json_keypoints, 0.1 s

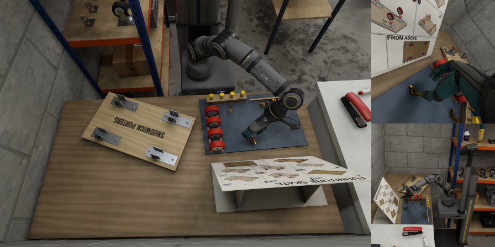R 504 201 78, 1 -1 -100, 32 -95 1, 36, tips 13 16 104, 20 65 105, 6 64 105. Base. Camera 842 -33 890, -44 -4 -90, 1 100 -5
{"arm": {"points": [503.3, 201.9, 197.8, 495.4, 227.9, 77.6, 513.1, 174.6, 78.1], "thumb": [13.0, 15.6, 104.4], "index": [19.9, 64.5, 105.2], "middle": [5.5, 64.3, 105.0]}, "base": [0.0, 0.0, 0.000]}

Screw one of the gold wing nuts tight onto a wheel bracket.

{"arm": {"points": [507.7, 215.0, 165.3, 498.7, 244.0, 45.2, 517.5, 185.1, 45.5], "thumb": [13.0, 12.1, 104.5], "index": [20.3, 67.0, 105.4], "middle": [5.5, 66.2, 105.5]}, "base": [0.0, 0.1, 0.000]}
